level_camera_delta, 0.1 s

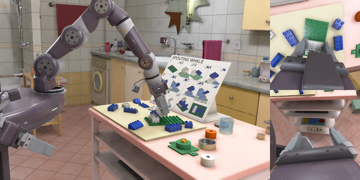R -247 298 677, 59 58 56, 71 -4 -70, 94. L 130 323 1138, 35 93 7, 19 1 -98, 62. Base. Camera 391, 1 21 98, 100 -2 0

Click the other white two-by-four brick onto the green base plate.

R500500500 L499507500500500500490
